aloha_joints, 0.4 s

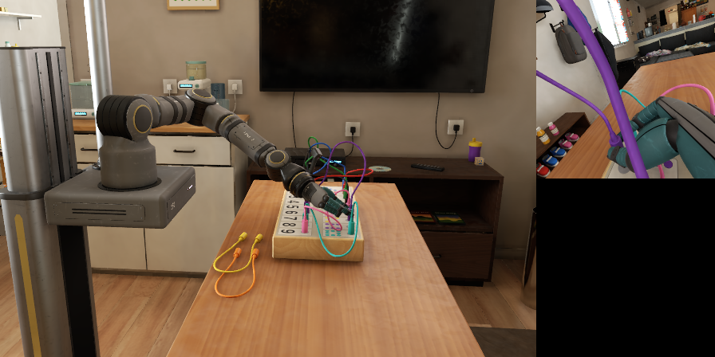R joints -71 88 -67 110 37 1 131, 585 -29 92, 88 0 -48, 0 -100 0, 3, tips 14 27 104, 15 47 105, 5 38 52. Torso joints 576. Base. Camera 517 -1122 465, -10 96 -26, 99 11 0
[-1.235, 1.534, -1.166, 1.925, 0.652, 0.012, 2.285, 0.04, 0.014, 0.027, 0.104, 0.015, 0.047, 0.105, 0.005, 0.038, 0.052, 0.576, 0.000, 0.000, 0.000]

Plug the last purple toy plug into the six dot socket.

[-1.232, 1.565, -1.155, 1.908, 0.668, 0.013, 2.299, 0.00, 0.015, 0.042, 0.099, 0.016, 0.033, 0.099, 0.005, 0.038, 0.052, 0.576, 0.000, 0.000, 0.000]
